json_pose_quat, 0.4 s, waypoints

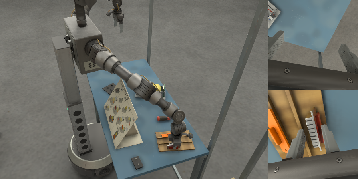R 378 -742 893, 8 13 -99, -36 -92 -15, 33. L 361 139 1333, 0 0 -100, 0 100 0, 110. Base. Camera -248 -1452 2124, 33 69 -64, 91 -42 0
{"right": {"position": [0.378, -0.742, 0.893], "rotation": [0.073, -0.980, 0.184, -0.026], "gripper": 0.033}, "left": {"position": [0.361, 0.139, 1.333], "rotation": [0.000, -0.001, 1.000, 0.000], "gripper": 0.110}, "base": [0.000, 0.000, 0.000]}

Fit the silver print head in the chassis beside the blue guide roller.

{"right": {"rotation": [0.075, -0.980, 0.184, -0.024], "gripper": 0.006}, "left": {"position": [0.361, 0.140, 1.332]}}
